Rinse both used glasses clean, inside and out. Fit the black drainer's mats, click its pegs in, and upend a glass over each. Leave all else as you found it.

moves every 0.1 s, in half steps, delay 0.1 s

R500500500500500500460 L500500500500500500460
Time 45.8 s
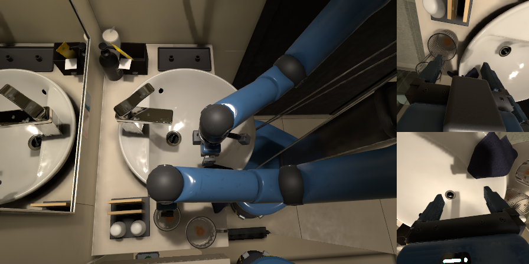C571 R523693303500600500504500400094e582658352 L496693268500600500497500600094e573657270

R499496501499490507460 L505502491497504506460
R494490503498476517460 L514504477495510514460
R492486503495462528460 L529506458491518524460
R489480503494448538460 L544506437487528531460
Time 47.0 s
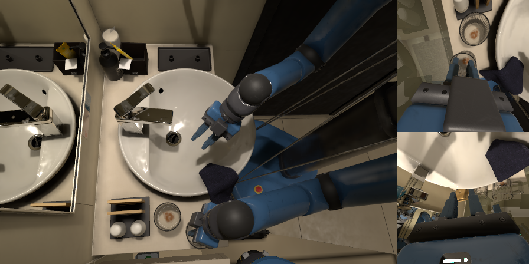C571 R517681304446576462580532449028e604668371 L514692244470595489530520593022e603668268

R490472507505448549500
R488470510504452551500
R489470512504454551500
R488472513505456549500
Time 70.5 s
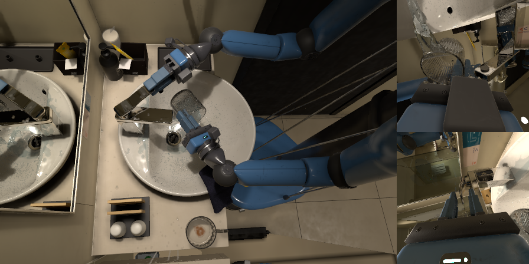C571 R480667337424518438514598511028e603666383 L504685330440505580429450450007e619666281

L524462500497486567500
L520468501497488556500
R500500500 L513474500500492542500
L509486500500496522500
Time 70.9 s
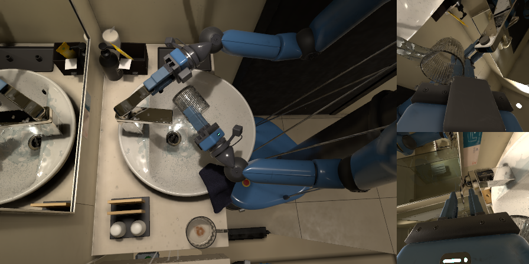C571 R480667337424518438514598511028e603666383 L509678330436478574464424447007e622665279

L503494499500498509500
hold
hold
hold
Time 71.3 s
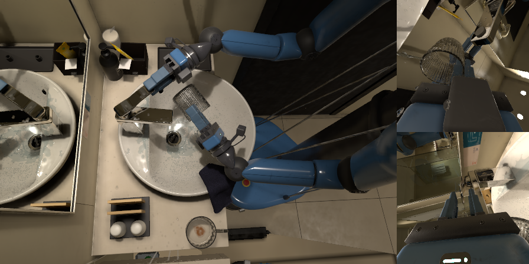C571 R480667337424518438514598511028e603666383 L510677330437474573470421446007e622665279

hold
hold
hold
hold
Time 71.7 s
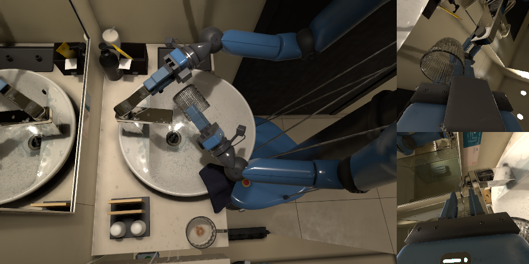C571 R480667337424518438514598511028e603666383 L510677330437474573470421446007e622665279

hold
hold
hold
L503502499488508512500
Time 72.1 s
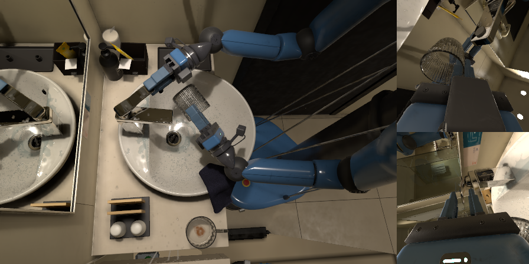C571 R480667337424518438514598511028e603666383 L510677330437474573470421446007e622665279

L505504498475518526500
L505510494460528537500
L508516488448534544500
L507518481442536548500
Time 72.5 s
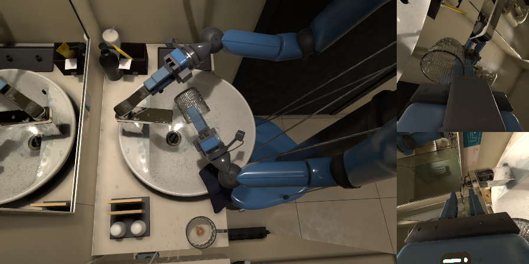C571 R480667337424518438514598511028e603666383 L511679329451479585479409466007e616667283

L506518474439536549500
L504516464437534550500
L501512456435530549500
L499510446433524548500
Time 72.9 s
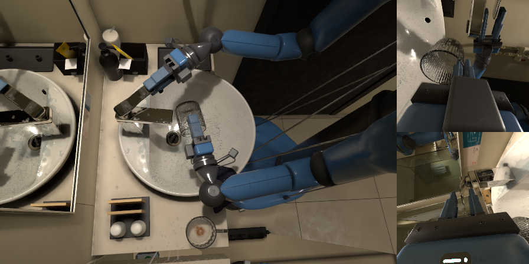C571 R480667337424518438514598511028e603666383 L512683322480516597516403519007e600669283

L495506436431520547500
L490502422429512546500
L487496412427506545500
L486492400428504543500
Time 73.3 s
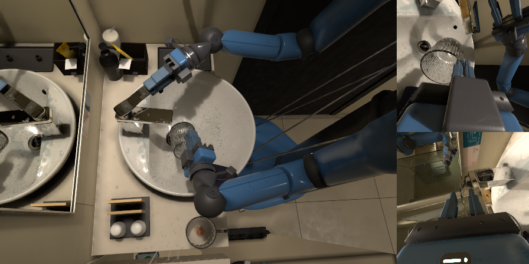C571 R480667337424518438514598511028e603666383 L511685306479558579549436559007e598669282

L482490394427504541500
L483496392428506534500
L484504395429512524500
L488518404434520508500
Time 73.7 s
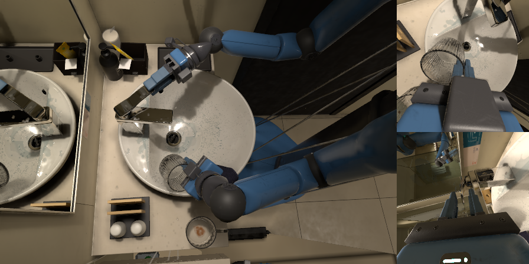C571 R480667337424518438514598511028e603666383 L507684283462583541563490577007e597669282

L490530413439526493500
L493540426446528479500
L494550437454528471500
L493566455468522469500
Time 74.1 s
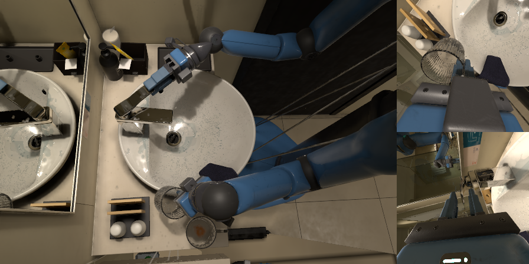C571 R480667337424518438514598511028e603666383 L506692265476597508577514562007e588669280

L493578472483514470500
L493576488496508476500
L494564495501504483500
L498546499501500489500
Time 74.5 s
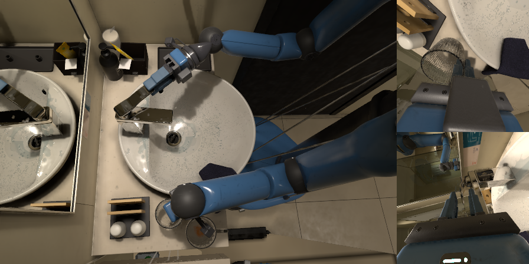C571 R480667337424518438514598511028e603666383 L504708259497600500585502553007e581668278

L500528500
L502512501
hold
hold
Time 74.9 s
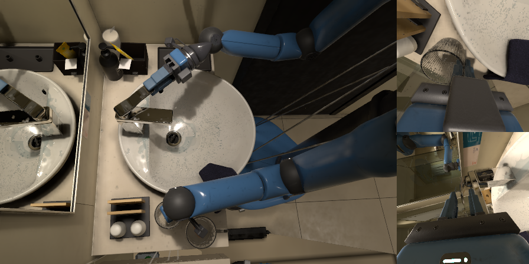C571 R480667337424518438514598511028e603666383 L504714259500600500585500553007e580668278

hold
L500500500500500500515
hold
hold
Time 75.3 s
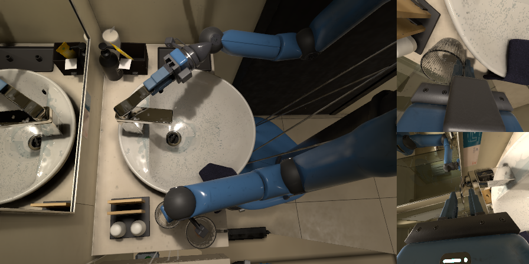C571 R480667337424518438514598511028e603666383 L504714259500600500585500553007e581668278

hold
hold
hold
L500496500
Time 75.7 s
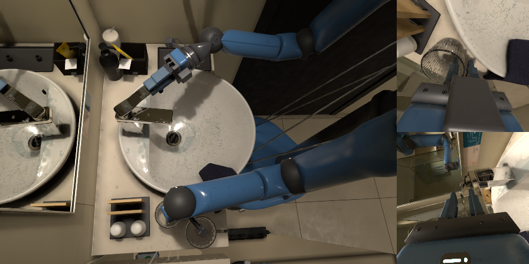C571 R480667337424518438514598511028e603666383 L504714259500600500585500553022e581668278

L500476500501500503500
L500454500499500506500
L500438500498496510500
L499434497499488511500
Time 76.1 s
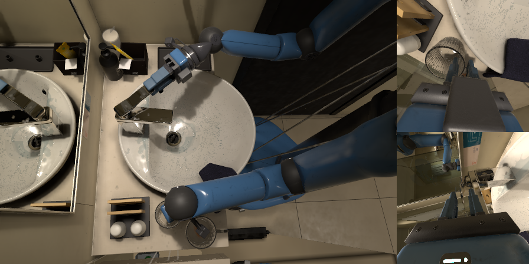C571 R480667337424518438514598511028e603666383 L504707259497600499584503554022e581668278

L501456494503468512500
L502480487507448514500
L501494483510432516500
L501496480513422519500
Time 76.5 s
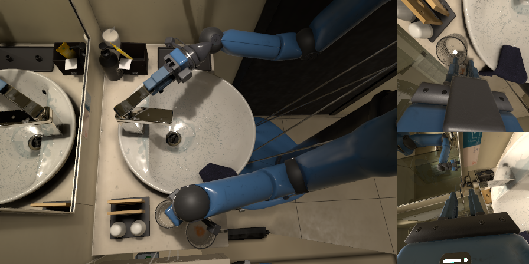C571 R480667337424518438514598511028e603666383 L504699257487599500564509576022e585668278

L502496481513420519500
L505494480512420517500
L505494480511422514500
L505494480513424510500
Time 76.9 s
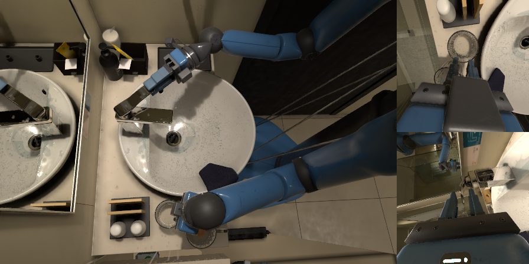C571 R480667337424518438514598511028e603666383 L505698253474597497508505600022e591669280

L506494478514426509500
L508494479514428509500
L509494482514430507500
L509492482515430505500
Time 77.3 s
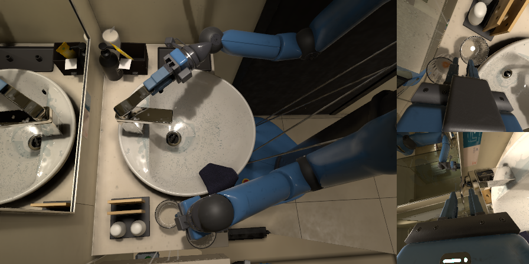C571 R480667337424518438514598511028e603666383 L506697248471595491453494588022e593669281

L509492482516432503500
L509494482516434503500
L509494482516436503500
L510494485517438501500
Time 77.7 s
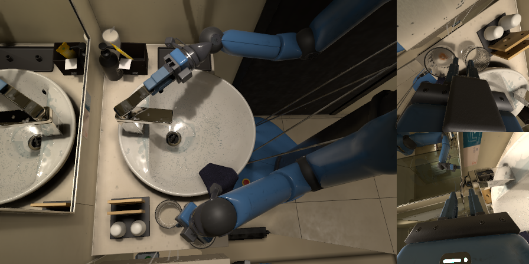C571 R480667337424518438514598511028e603666383 L508695244473596488417483552022e592669280

L511492485517438501500
L510492485515440501500
L508494488513450500500
L506496492511462501500
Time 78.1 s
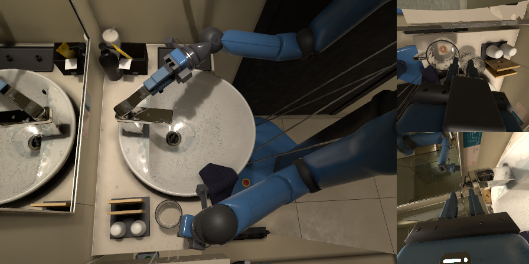C571 R480667337424518438514598511028e603666383 L510694241478597489403478508022e589669279

L503498495506480501500
L501498498502494501500
hold
hold
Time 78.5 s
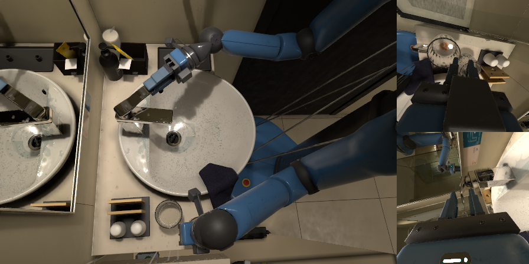C571 R480667337424518438514598511028e603666383 L511693240479597490403478494022e589669279

hold
L500516500504500491500
L500532500509498482500
L497546501511498477500
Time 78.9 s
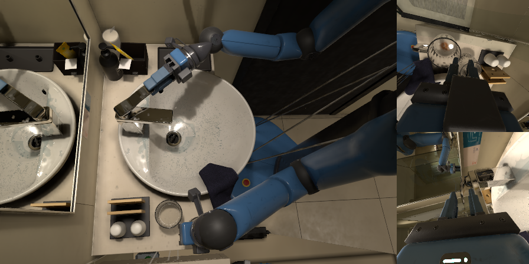C571 R480667337424517438514598511028e603666383 L511696240483598492402483493022e586668277

L499556502512498475500
L500556500509500482500
L500550500504500491500
L502542501503500495500
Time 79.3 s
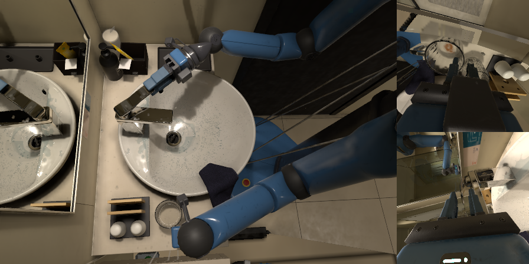C571 R479667337424518438514598511028e603666383 L510708240499600499400498492022e581668275

L502532501
L502518501
hold
L500500500
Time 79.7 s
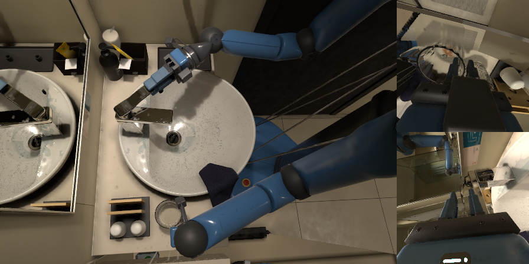C571 R480667337424518438514598511028e603666383 L511714240500600500400500491022e581668275

hold
hold
L500500500500500500478
hold
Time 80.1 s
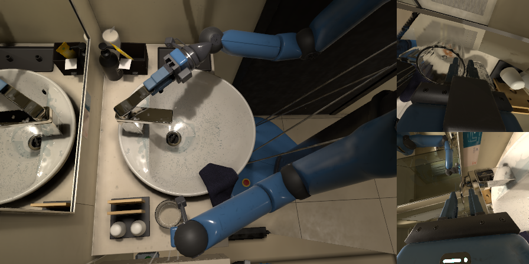C571 R480667337424518438514598511028e603666383 L511714240500600500400500491022e581668275

hold
hold
hold
hold
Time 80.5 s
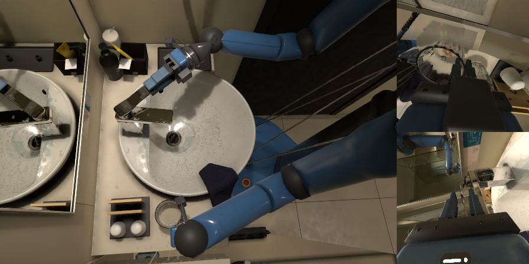C571 R480667337424518438514598511028e603666383 L510714240500600500400500491007e581668275

hold
hold
L502486501498500504500
L504464502496500509500
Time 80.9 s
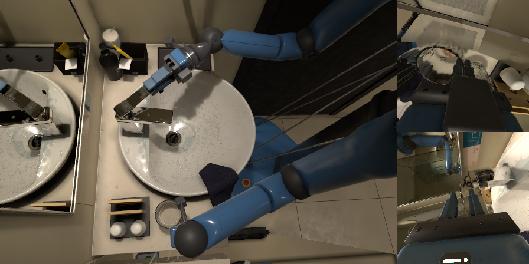C571 R480667337424518438514598511028e603666383 L511714240500600500400500492007e582668275

L507436503493500514500
L508412506489502519500
L510412516482516518500
L507428528476536513500
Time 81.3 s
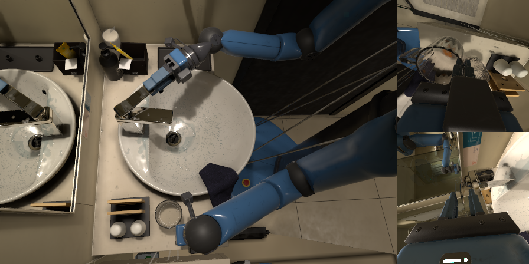C571 R480667337424518438514598511028e603666383 L512699241487599493401487494007e588669278

L503448539470556503500
L501466549464572496500
L498476555461580493500
L497476558460584492500
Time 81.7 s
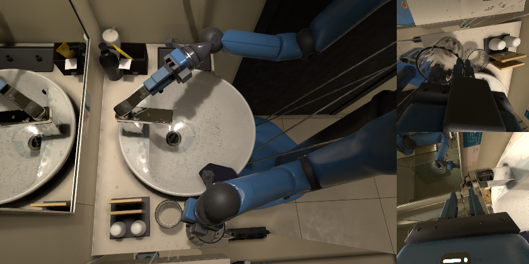C571 R480667337424518438514598511028e603666383 L512689251478595477410489543007e596669282

L498480561461586493500
L498486565467588495500
L498494570472588498500
L498500574479590499500
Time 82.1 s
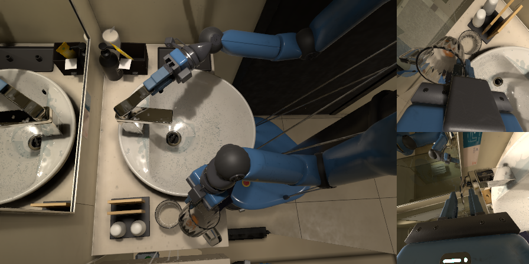C571 R480667337424518438514598511028e603666383 L511685265463588470456512589007e607668281

L499508577487594498500
L501518582494594499500
L502526583500592500500
L504530584505592498500
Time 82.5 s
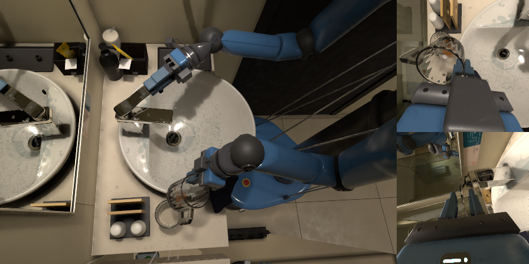C571 R480667337424518438514598511028e603666383 L511688283450586495525520595007e616667280

L502534579505592498500
L497536572503592504500
L491538565500590509500
L489538557498588513500
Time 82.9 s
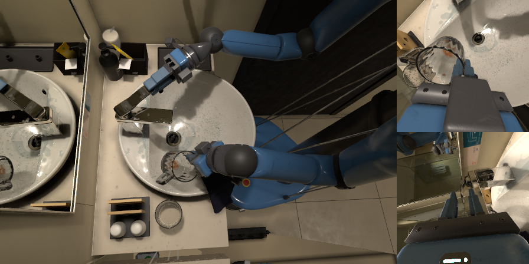C571 R480667337424518438514598511028e603666383 L511696299459586531581519556007e611668282

L486538549495586515500
L481540540492584521500
L478540536492584525500
L476540531492582527500
